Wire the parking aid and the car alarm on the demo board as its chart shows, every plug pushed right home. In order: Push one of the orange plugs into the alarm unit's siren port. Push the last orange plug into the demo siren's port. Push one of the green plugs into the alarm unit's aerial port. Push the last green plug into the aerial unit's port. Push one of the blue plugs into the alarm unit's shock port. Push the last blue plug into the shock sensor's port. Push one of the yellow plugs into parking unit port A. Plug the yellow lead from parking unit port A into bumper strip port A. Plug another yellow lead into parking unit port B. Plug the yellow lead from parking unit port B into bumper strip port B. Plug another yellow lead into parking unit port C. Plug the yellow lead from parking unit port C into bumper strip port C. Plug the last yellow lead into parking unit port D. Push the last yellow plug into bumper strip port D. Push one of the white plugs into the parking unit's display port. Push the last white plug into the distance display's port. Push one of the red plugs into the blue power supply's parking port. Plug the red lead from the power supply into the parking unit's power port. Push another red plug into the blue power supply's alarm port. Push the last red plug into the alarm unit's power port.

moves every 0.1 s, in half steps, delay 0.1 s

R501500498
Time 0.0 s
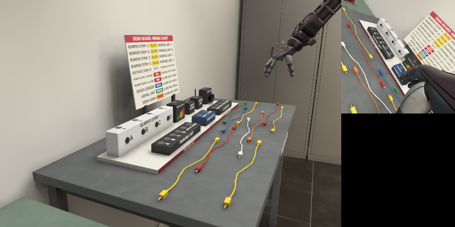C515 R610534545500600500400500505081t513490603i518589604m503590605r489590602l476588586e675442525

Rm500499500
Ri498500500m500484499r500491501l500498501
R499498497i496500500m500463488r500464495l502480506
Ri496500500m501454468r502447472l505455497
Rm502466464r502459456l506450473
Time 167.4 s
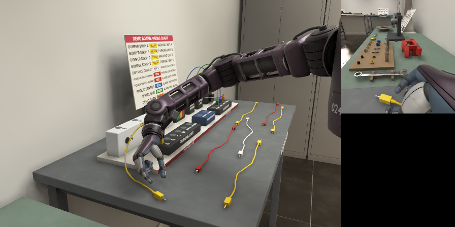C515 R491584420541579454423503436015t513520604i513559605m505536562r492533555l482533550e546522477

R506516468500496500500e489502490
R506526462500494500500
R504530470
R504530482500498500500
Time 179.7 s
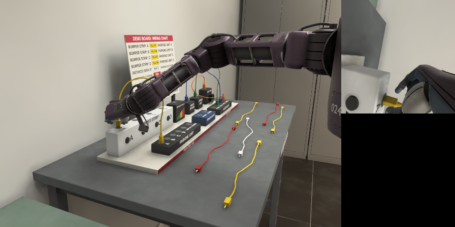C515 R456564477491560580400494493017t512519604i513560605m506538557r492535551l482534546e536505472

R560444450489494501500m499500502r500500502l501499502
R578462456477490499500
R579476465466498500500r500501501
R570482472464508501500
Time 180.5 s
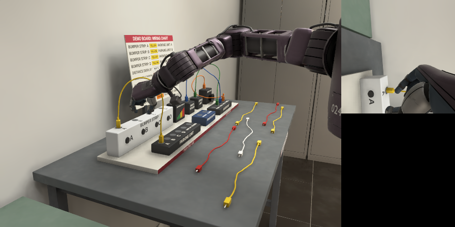C515 R478550460490580559401490497016t513520604i513559606m505537562r492534555l482532550e553500484

R564502483463514505500
R566508486465514503500
R565512488465514505500
R563516489465512503500
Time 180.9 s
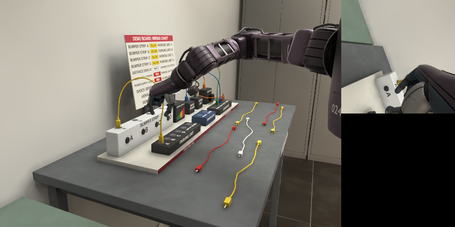C515 R493550456492594534401487511016t513520604i513559606m505536562r492533555l482532550e565503489

R551512493468510500500
R539510498472506495500
R532510500475504492500
R530510499477504493500
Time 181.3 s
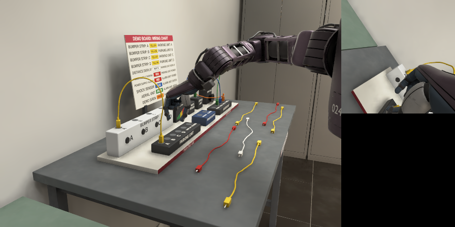C515 R504553454493599512403490521016t513520604i513559606m505536562r492533555l482532550e578505492

R532510500477502494500
R532508500474502496500
R533508502473500498500
R531508502475500498500e560522496
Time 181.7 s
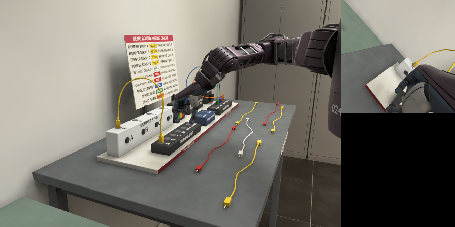C515 R511555454497600495403498523016t513520604i513559606m505536562r492533555l482532550e588507493

R532508504477502501500e563524493
R532508504476504503500
R534510505478502503500
R535510503477502505500
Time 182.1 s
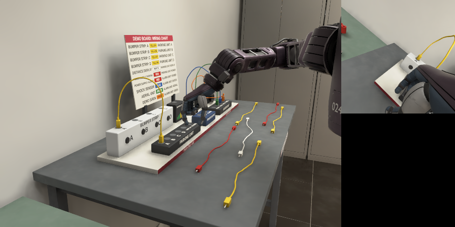C515 R517557454497598480403502524016t513520604i513559606m505536562r492533555l482532550e601511492

R546510507472506508500
R559512513468510508500
R566512515468514508500
R565512515471518505500e598510452
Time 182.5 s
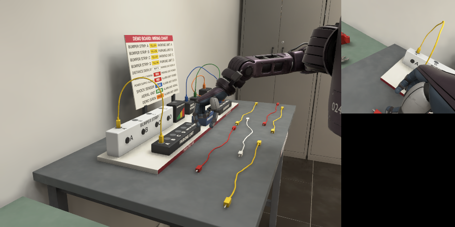C515 R525559455491592462404502527016t513520604i513559606m505536562r492533555l482532550e618514487

R563514512475520500500e583506451
R558512510480518496500e566484460
R537508508489512496500e537478476
hold
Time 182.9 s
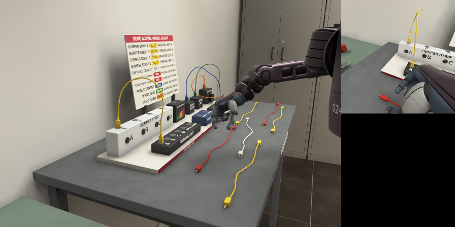C515 R540561458482582445409507540016t513520604i513559606m505536562r492533555l482532550e636514478

hold
R497500497
hold
B500503500
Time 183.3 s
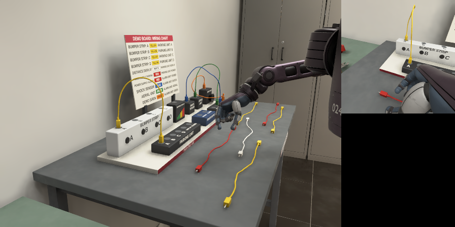C515 R542562459482581444409508542016t513520604i513559606m505536562r492533555l482532550e637513477

B502513500
B504527500
B505541500
B506551500
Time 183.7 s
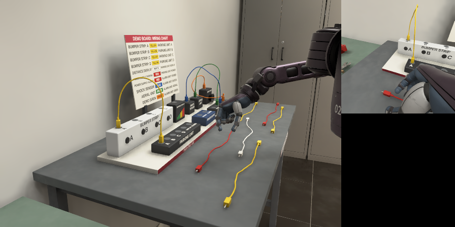C515 R542562454482581444409508541016t513520604i513559606m505536562r492533555l482532550e637513471

B507558500
B507558501
B507556501
B506551500
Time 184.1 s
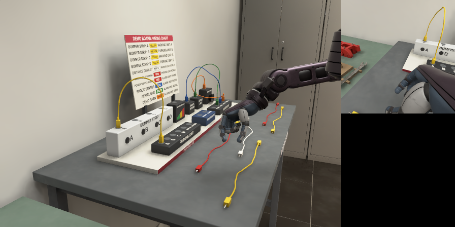C515 R541561428482581444409508541016t513520604i513559606m505536562r492533555l482532550e636513447

B505542500
B504529500
B502514500
hold
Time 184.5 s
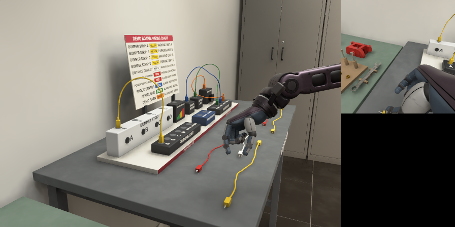C515 R540561409482581445409508541016t513520604i513559606m505536562r492533555l482532550e635513428

hold
hold
hold
hold
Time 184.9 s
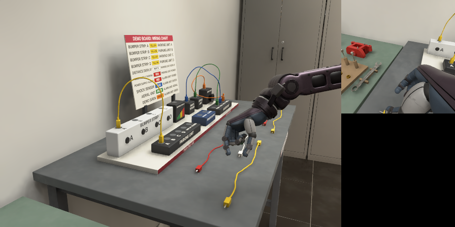C515 R539562410482581444409508541016t513520604i513559606m505536562r492533555l482532550e635513427

hold
hold
R500532500498502508500e500498500
R502564501498504514500e494494504
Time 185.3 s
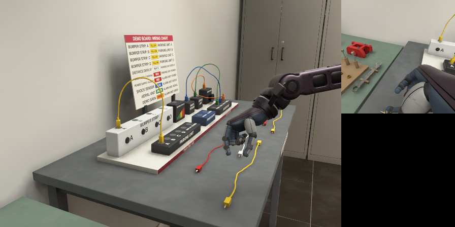C515 R540562409482581444409508541016t513520604i513559606m505536562r492533555l482532550e635513427

R501582503499504510500e483500513
R501582503501502504500
R501570503
R501552503
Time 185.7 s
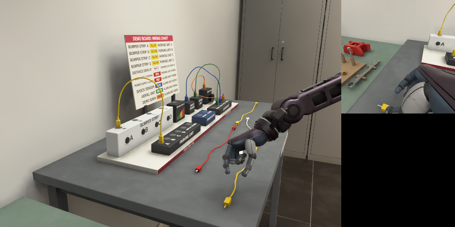C515 R540577410475579443410503543016t513520604i513559606m505536562r492533556l482532550e632514429

R500528500
hold
hold
hold
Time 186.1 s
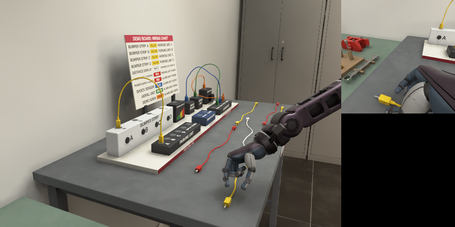C515 R540584411475579444410502543016t513520604i513559606m505536562r492533556l482532550e630516430

hold
hold
R494500498
hold
hold
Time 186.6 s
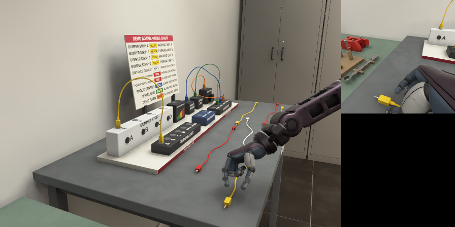C515 R540584411475579444410502543016t513520604i513559606m505536562r492533555l482532550e630517430

hold
R487508487
R474518477
R470526476
